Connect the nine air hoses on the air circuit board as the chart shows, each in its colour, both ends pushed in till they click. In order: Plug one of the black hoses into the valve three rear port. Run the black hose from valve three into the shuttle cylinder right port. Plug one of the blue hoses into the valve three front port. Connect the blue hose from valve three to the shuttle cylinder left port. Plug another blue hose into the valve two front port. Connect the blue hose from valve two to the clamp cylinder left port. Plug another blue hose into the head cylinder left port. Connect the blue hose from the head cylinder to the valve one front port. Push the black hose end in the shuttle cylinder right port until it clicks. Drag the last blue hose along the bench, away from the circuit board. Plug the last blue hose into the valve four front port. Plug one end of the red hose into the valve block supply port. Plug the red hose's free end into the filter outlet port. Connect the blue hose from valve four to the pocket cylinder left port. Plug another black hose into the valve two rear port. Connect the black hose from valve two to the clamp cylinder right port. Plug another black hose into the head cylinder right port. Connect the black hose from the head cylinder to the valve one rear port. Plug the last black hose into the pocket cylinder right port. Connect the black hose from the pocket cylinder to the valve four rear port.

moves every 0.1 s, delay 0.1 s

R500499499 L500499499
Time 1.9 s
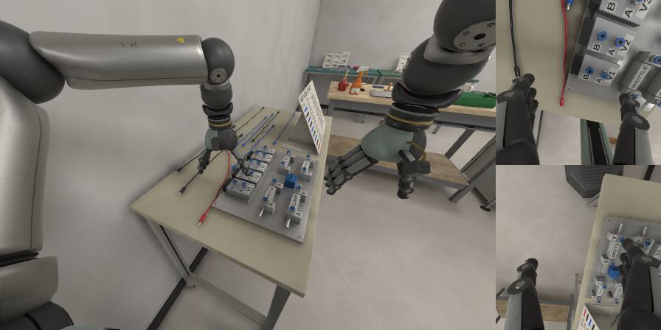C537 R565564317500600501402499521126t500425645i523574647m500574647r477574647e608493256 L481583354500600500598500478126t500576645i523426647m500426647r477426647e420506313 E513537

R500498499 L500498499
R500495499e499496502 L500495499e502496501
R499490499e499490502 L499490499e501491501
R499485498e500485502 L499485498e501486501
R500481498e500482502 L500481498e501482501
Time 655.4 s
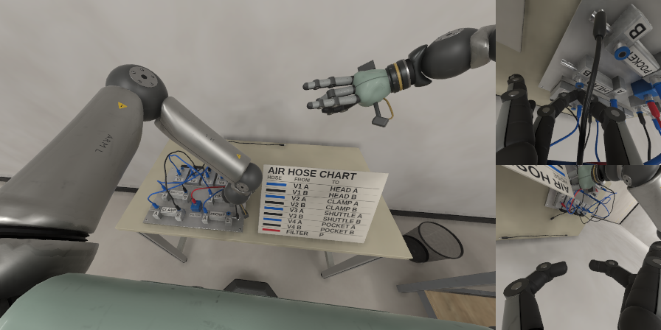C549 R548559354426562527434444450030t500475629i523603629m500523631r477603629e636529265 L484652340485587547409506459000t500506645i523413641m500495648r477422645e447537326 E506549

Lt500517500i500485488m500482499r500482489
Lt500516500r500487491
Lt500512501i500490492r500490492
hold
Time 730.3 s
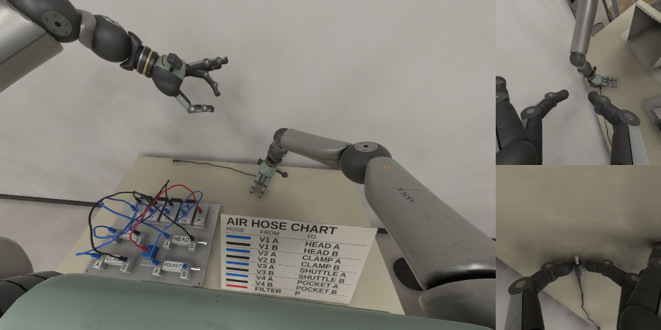C549 R518675378478597508463499407016t500482629i523604628m500516631r477600632e568571314 L475558361578561513464561429030t500525645i523397629m500477646r477397629e374535291 E506549

Rt500503500m500495500
Rm500495500
Rt500503500m500495500
Rt500501498i500498502m500495497r500502498
Rt500507495i500494505m500487491r500499500
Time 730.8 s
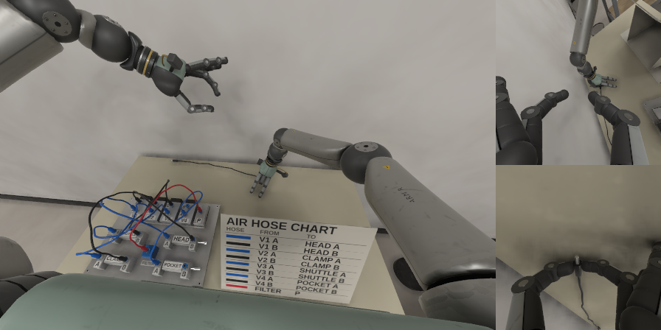C549 R518675378478597508463499407009t500485629i523603628m500511631r477600632e568571314 L475558361578561513464561429030t500525645i523397629m500477646r477397629e374535291 E506549

Rt500513491m500479484r500497503
Rt500514491i500494505m500479484r500495504
Rt500515491i500494505m500478485r500495504
Rt500514492i500494505r500495504
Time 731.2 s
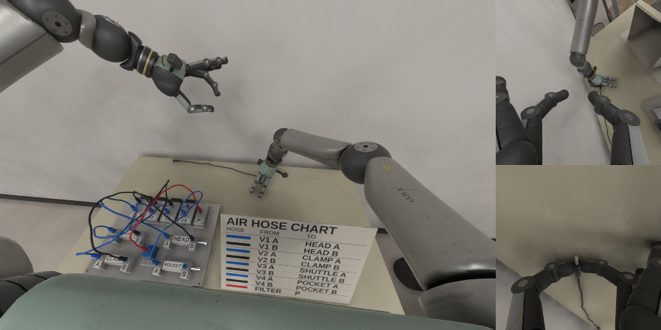C549 R518675378478597507463499407006t500486627i523602629m500510629r477595636e568571314 L475558361578561513464561429030t500525645i523397629m500477646r477397629e374535291 E506549

R501499499r500495503
R501498499
R501494498i500494505r500497502
R501489496t500514491i500494505r500494503
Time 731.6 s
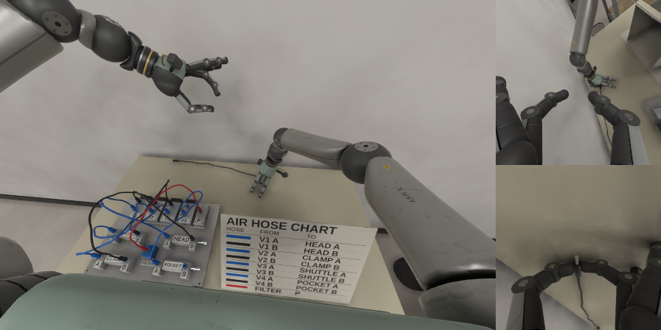C549 R518674378478597507463499407006t500486628i523601630m500510630r477589639e568571314 L475558361578561513464561429030t500525645i523397629m500477646r477397629e374535291 E506549

R500482490t500513492i500494505m500479486r500494504
R499477483t500509495i500494505m500484491
R499471479501500499500t500506497i500493505m500490494r500495503
R499466478502500498500i500493504r500498501
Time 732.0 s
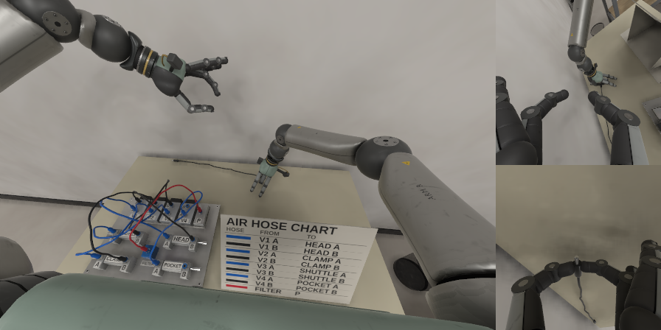C549 R517666373478597509463500407006t500486628i523594636m500510630r477584643e576567313 L475558360578561513464561429030t500525645i523397629m500477646r477397629e374535291 E506549

R498462481504502494500i500494504r500500499
R498458488507504489500t500507496i500493504m500488493r500501499e498469503
R498454496511505486500t500509495i500493504m500486491r500499500
R498451501516505483500t500510494i500496502m500483489r500497501
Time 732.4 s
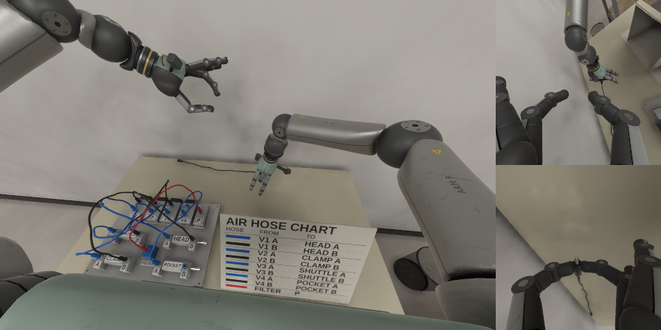C549 R516649367490598518460513409006t500486628i523586642m500510630r477583643e581557314 L475558361578562513464561429030t500525645i523397629m500477646r477397629e373535291 E506549

R499453503519505483500t500512493i500497502m500481488e471457504
R500454504521505485500t500513492i500497501m500479486r500497501e463446501
R502455504523504488500t500514491m500477484r500498501e464446496
R501455503524501490500i500499500e464451492
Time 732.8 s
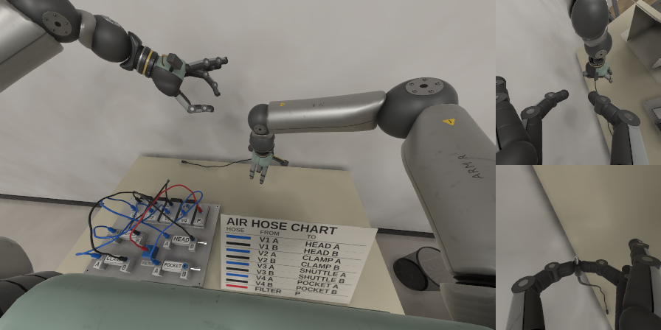C549 R516629369513588546460547421006t500486628i523581644m500510630r477579644e571538315 L475558361578561513464561429030t500525645i523397629m500477646r477397629e374535291 E506549

R502458503524499492500t500516490i500498501m500476483e469460490
R502458504526498494500i500498501e470464488
R502457504527496497500e474468486
R502458503526493499500e483476488
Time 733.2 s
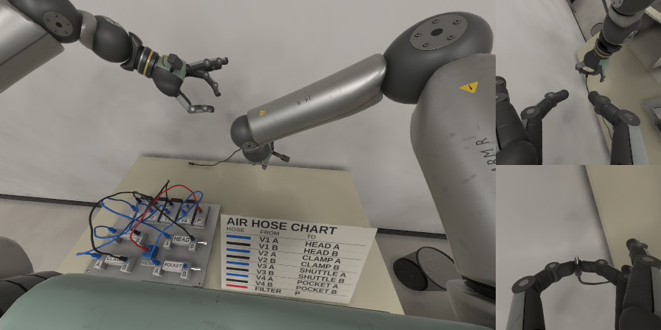C549 R516610372520563575468577445006t500487628i523579645m500510631r477578645e558518310 L475558361578561513464561429030t500525645i523397629m500477646r477397629e374535291 E506549

R503460503524491500500e493484491
R503463503522490501500e499488494
R503471503518491502500e502492496
R502479502512493502500t500514491i500499500m500477484r500499500
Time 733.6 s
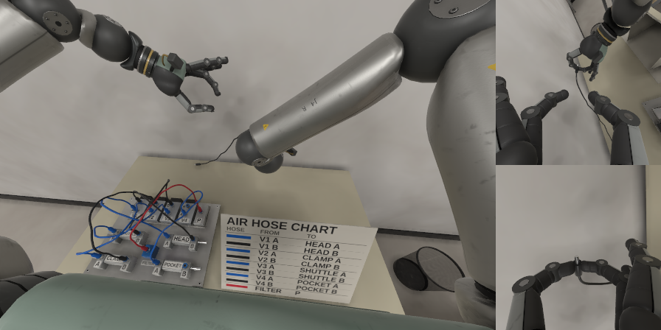C549 R517593374508534594472591470006t500487628i523578645m500510631r477578645e554509306 L475558361578561513464561429030t500525645i523397629m500477646r477397629e374535291 E506549

R501488500507496501500t500512492m500479486
R501495499503498500500t500509495i500497501m500485491r500497501
Rt500507496i500498501m500488493r500499501
Ri500499500
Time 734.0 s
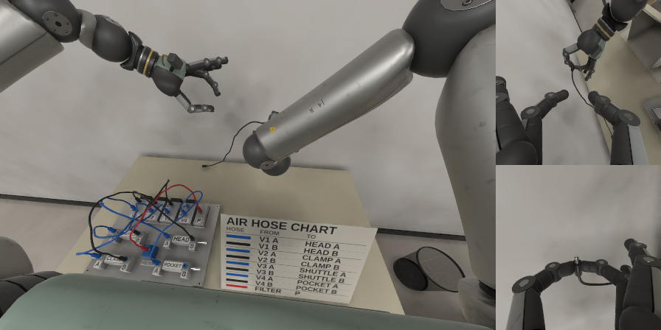C549 R517588375502525597473593476006t500487629i523576646m500510631r477576646e555507305 L475558361578561513464561429030t500525645i523397629m500477646r477397629e374535291 E506549

Ri500501500r500501500
hold
hold
R500500499
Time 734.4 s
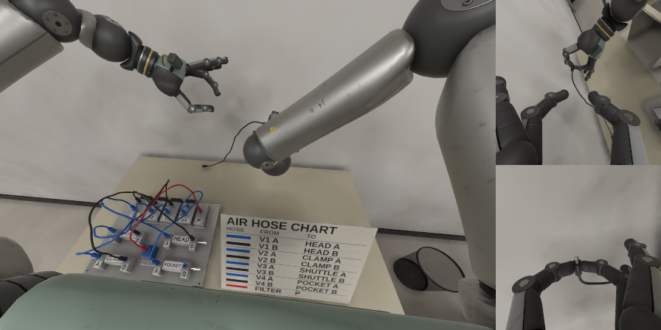C549 R517588375502525597473593476006t500486629i523577646m500510631r477576646e555507305 L475558361578561513464561429030t500525645i523397629m500477646r477397629e374535291 E506549

hold
R501499499
hold
hold
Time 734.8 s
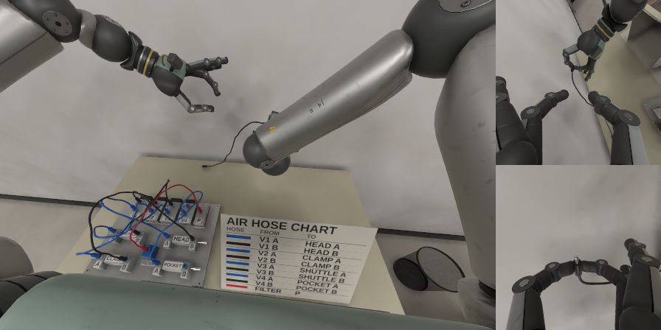C549 R517589375502525597473593476006t500486629i523577646m500510631r477577646e555507305 L475558361578561513464561429030t500525645i523397629m500477646r477397629e374535291 E506549

hold
hold
B499494500
B498482500
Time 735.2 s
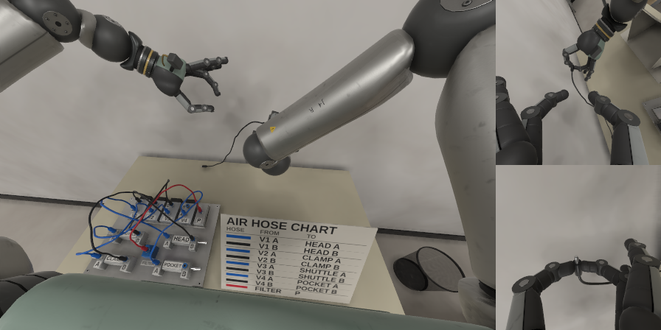C549 R517589375502525597473593476006t500486629i523577646m500510631r477577646e556507305 L475558361578561513464561429030t500525645i523397629m500477646r477397629e374535291 E506549

B497467500
B496454500
B495446499
B495442499
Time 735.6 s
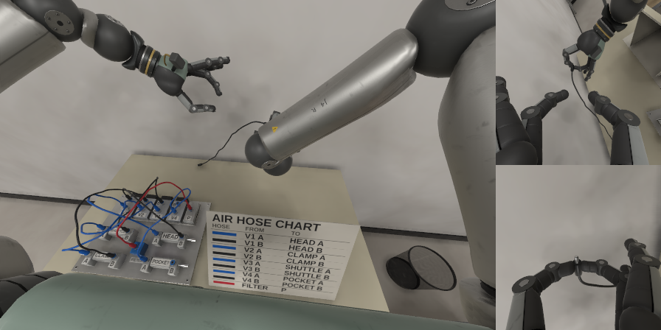C549 R518588375502525597473593476006t500486629i523577646m500510631r477577646e555507305 L477558360578561513464561429030t500525645i523397629m500477646r477397629e373534292 E506549

B495442500
B495448500
B496456500
B497469500
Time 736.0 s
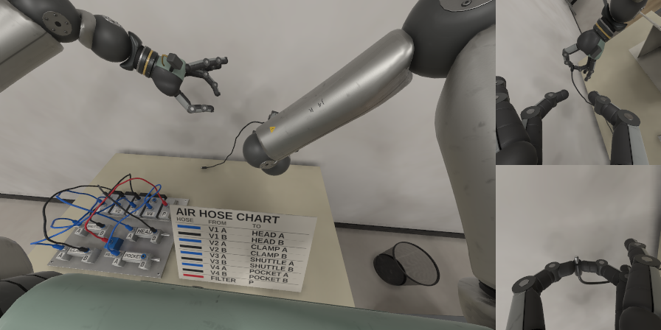C549 R516589376502525597472593476006t500486629i523577646m500510631r477577646e552507305 L475558361577562513464561429030t500525645i523397629m500477646r477397629e370535291 E506549

B498483500
B498497500
B496509500
B492518500
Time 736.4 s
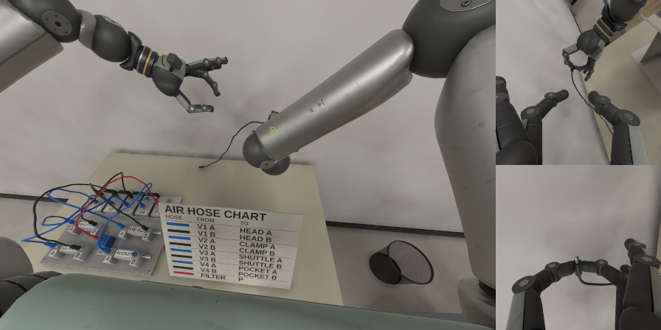C549 R516589376502525597472593476006t500486629i523577646m500510631r477577646e554507305 L475558361577562513464561429030t500525645i523397629m500477646r477397629e372535291 E506549

B487527500
B482535500
B478543500
L499499497 B475549500
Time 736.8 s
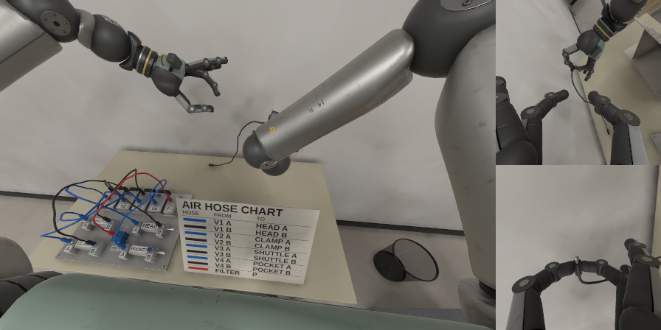C549 R516589375502525597473593476006t500486629i523577646m500510631r477577646e557507305 L475558360578562513464561429030t500525645i523397629m500477646r477397629e375535291 E506549

B472554500
B470558500
B470560500
B469561500
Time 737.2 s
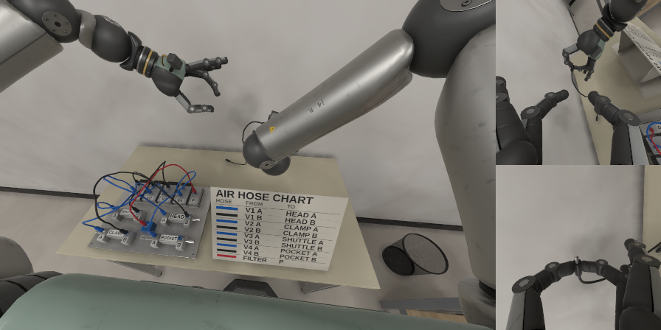C549 R516588375502525597473593476006t500486629i523577646m500510631r477577646e559507306 L475558361578561513464561429030t500525645i523397629m500477646r477397629e377535292 E506549

B469560500
B471558500
B473555500
B475549500
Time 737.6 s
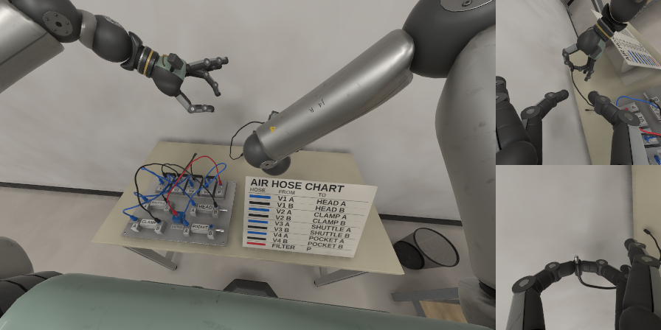C549 R517588376502525597473593476006t500486629i523577646m500510631r477577646e559507306 L476558361578561513464561429030t500525645i523397629m500477646r477397629e378535293 E506549

B478543500
B482535500
B487526500
B491518500
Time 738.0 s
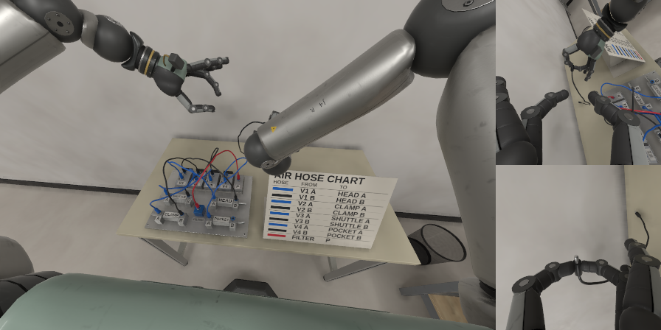C549 R518588376502525597473593476006t500486629i523577646m500510631r477577646e559507306 L476558361578561513464561429030t500525645i523397629m500477646r477397629e377535293 E506549

B495509500
B493503500
B481503500
B466506500
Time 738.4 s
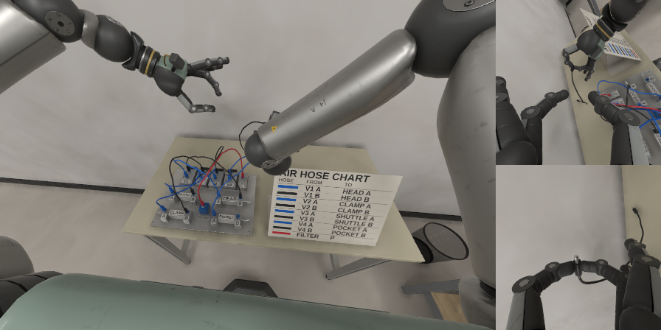C549 R517589375502526597473593476006t500486629i523577646m500510631r477577646e556507304 L476558361578562513464560429030t500525645i523397629m500477646r477397629e375534291 E506549

B455508500
B451509501
B457509500
B469507500
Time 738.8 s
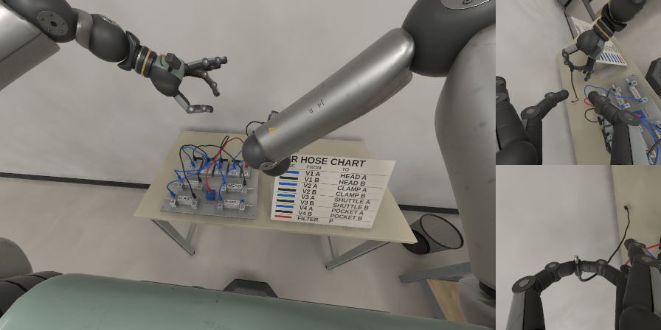C549 R516587375502525597473593477006t500486629i523577646m500510631r477577646e556507308 L475557360578561514464561430030t500525645i523397629m500477646r477397629e375535294 E506549

B487503500
Ri500501499m500487492r500501499
hold
hold
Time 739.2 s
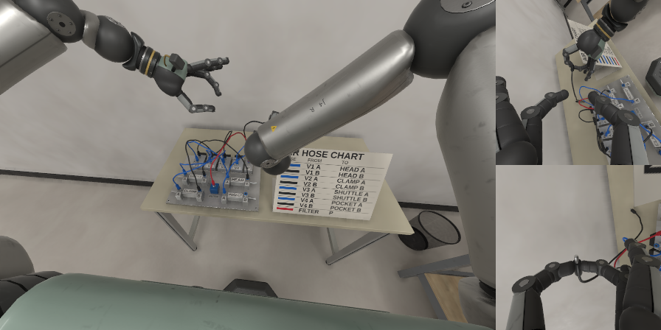C549 R517589376502525597473593476006t500486629i523577645m500510631r477577646e556508305 L476558362578562513464561429030t500525645i523397629m500477646r477397629e375535292 E506549

hold
hold
hold
hold
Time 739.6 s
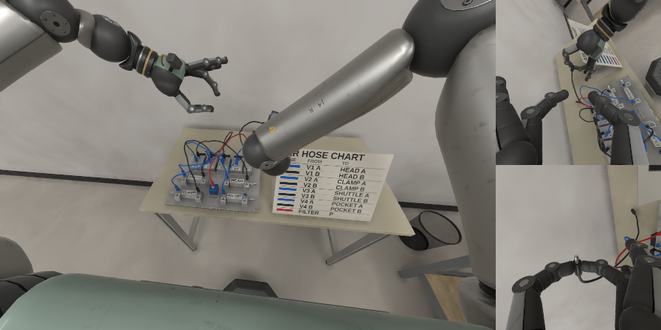C549 R516588375502525597473593476006t500486629i523578645m500510631r477578645e556507305 L475557360578561514464561429030t500525645i523397629m500477646r477397629e374535291 E506549

hold
hold
hold
hold
